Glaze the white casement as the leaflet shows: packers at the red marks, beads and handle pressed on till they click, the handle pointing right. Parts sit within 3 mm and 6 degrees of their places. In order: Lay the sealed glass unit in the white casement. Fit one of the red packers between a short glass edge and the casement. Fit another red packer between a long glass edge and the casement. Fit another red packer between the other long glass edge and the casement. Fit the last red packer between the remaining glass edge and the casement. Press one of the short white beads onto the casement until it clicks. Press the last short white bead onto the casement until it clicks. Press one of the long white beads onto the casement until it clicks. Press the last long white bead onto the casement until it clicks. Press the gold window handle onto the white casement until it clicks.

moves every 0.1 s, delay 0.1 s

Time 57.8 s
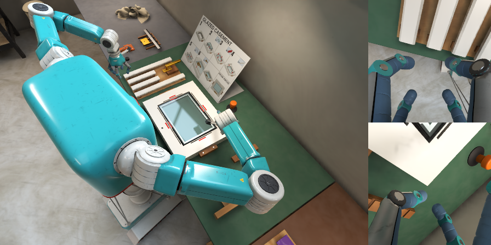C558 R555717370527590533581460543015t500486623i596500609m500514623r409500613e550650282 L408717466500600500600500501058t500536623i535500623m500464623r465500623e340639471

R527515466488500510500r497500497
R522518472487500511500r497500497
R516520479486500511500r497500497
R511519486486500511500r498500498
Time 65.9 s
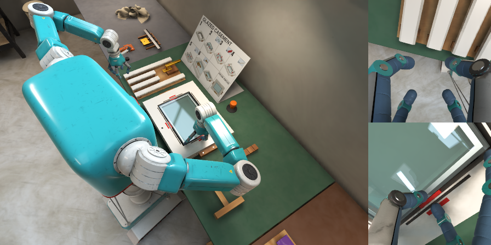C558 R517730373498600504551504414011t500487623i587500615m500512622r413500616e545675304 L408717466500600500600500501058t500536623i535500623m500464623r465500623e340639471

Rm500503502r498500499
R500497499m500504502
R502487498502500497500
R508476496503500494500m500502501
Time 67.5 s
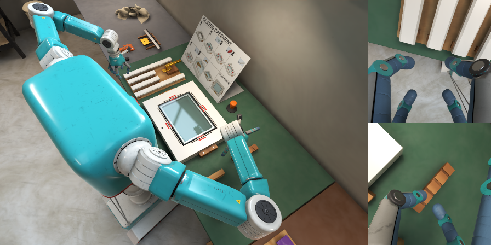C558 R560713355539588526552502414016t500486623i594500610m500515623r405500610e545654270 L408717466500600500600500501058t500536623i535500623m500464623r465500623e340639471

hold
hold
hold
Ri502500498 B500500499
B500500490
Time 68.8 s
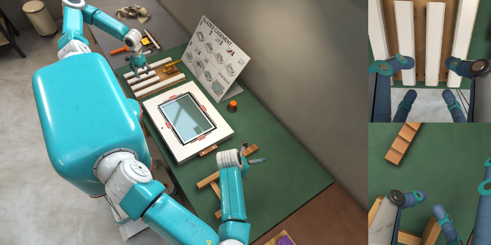C558 R557713322545588515528502404016t500486623i591500613m500515623r405500610e521654243 L438716467500600500597500476058t500536623i535500623m500464623r465500623e373639489

R500499502 L498499501
L497499500
hold
R499499499
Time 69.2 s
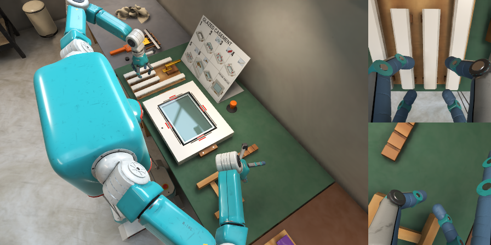C558 R557713321545588515527502404016t500486623i590500614m500515623r405500610e521655243 L438717468500600500597500475058t500536623i535500623m500464623r465500623e374638490

hold
hold
hold
L500514500 B500500500
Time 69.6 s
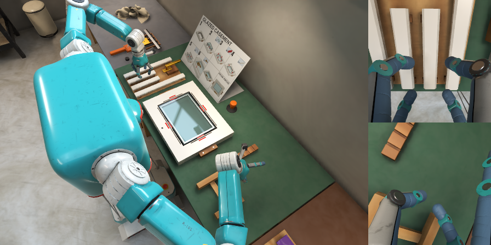C558 R557713321545588515527502404016t500486623i590500614m500515623r405500610e520654243 L438717468500600500597500475058t500536623i535500623m500464623r465500623e374639490

L501528500
L501533500
L500529500
L500517500
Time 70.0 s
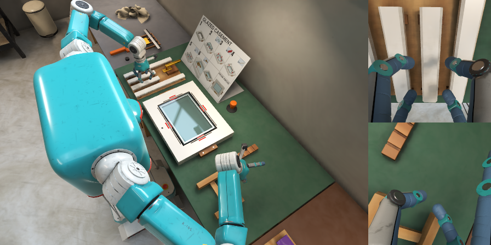C558 R557713321545588515527502404016t500486623i590500614m500515623r405500610e520654243 L438730468500600500597500475058t500536623i535500623m500464623r465500623e376648490

L500505500
L499499500500501500500
hold
hold
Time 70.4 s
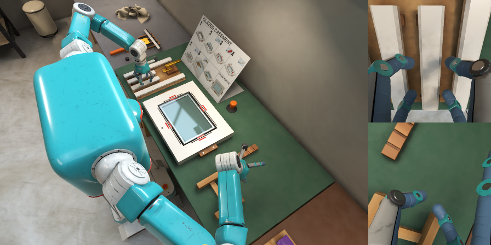C558 R557713321545588515527502404016t500486623i590500614m500515623r405500610e520654243 L438731468500600500597500474058t500536623i535500623m500464623r465500623e376649490

L499505498
L498512497501501500500
L497513498
L498510499
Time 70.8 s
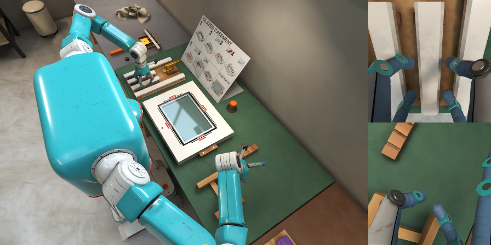C558 R557713321545588515527502404016t500486623i590500614m500515623r405500610e520655243 L438735467500600500596500474058t500536623i535500623m500464623r465500623e376652490

hold
L500501499
hold
Lt500495500i495500500m500505500r506500500
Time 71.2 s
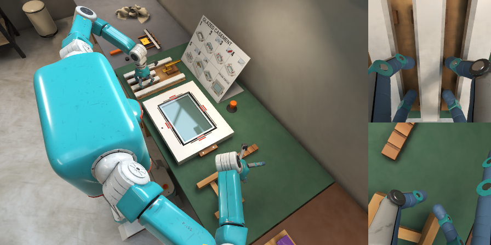C558 R557713321545588515527502404016t500486623i590500614m500515623r405500610e520654243 L438737467500600501596500474058t500536623i535500623m500464623r465500623e377653490

hold
Li495500500m500505500
Lt500495500i495500500m500505500r506500500
Li495500500m500505500r506500500
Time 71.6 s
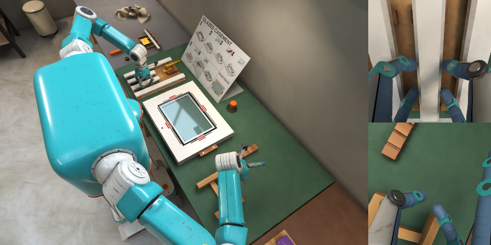C558 R557713321545588515527502404016t500486623i590500614m500515623r405500610e520654243 L438737467500600500596500474048t500530623i531500623m500469623r470500624e377653490

Lt500495501i499500500m500503500r501500500
Lt500494498i489500496m500511496r511500496
L499499500t500482491i471500486m500528486r529500485
Lt500476487i464500479m500536479r537500478
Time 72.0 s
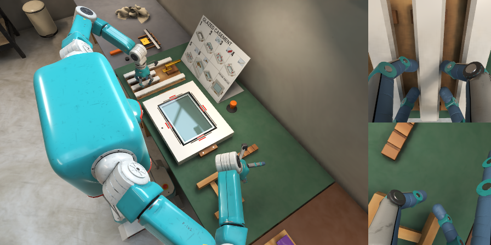C558 R557713321545588515527502404016t500486623i590500614m500515623r405500610e520654243 L438737467500600501596500474040t500526622i527500622m500473623r473500623e377653490

Lt500480490i469500483m500531483r533500482
L502492498t500479490i468500482m500532482r534500481
L505480493t500479489i467500481m500533481r535500480
L513472484t500478488i466500480m500534480r536500478
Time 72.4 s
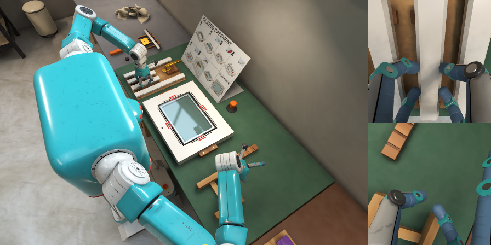C558 R557713321545588515527502404016t500486623i590500614m500515623r405500610e520655243 L439733466500600500596500474039t500526622i527500622m500473623r473500623e377651490

L523472472t500477488i465500479m500535479
L531477463t500476487i464500478m500536478r537500476
L534483460i464500477m500537477r538500476
L535487459t500475486i463500476m500538476r539500474
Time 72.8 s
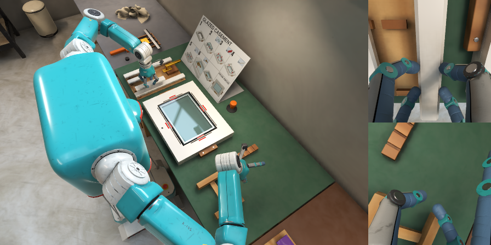C558 R557713321545588515527502404016t500486623i590500614m500515623r405500610e520654243 L451724452500600501596500474039t500526622i527500623m500473623r473500623e391659490

L535490458t500474485i462500474m500539474r540500473e555523491
L535491458i461500474r541500472
L535492458t500473484i460500472m500540472r541500471
L534494458t500472483i460500471m500541471r542500469
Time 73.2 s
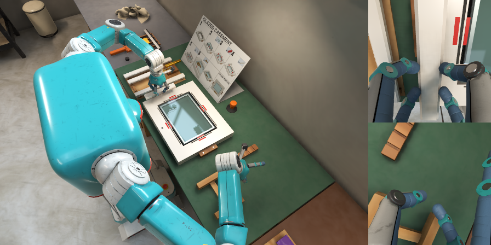C558 R557713321545588515527502404016t500486623i590500614m500515623r405500610e520654243 L467720434500600501596500474039t500526622i527500622m500473623r473500623e416668484

L534495459
L535496458
L535496458
L534497458
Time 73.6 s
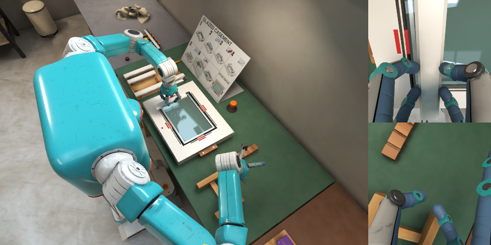C558 R557713321545588515527502404016t500486623i590500614m500515623r405500610e520654243 L482719416500600501596500474039t500526622i527500622m500473623r473500623e438672472

L535498458499499499500
L535500458
L534501458
L534502458
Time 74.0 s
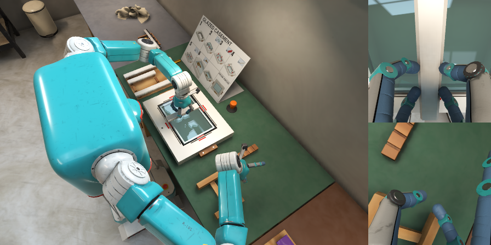C558 R557713321545588515527502404016t500486623i590500614m500515623r405500610e520654243 L498719398500600500597500475039t500526622i527500622m500473623r473500623e454672455

L534504459
L530506464500500500500
L524509471
L515509482
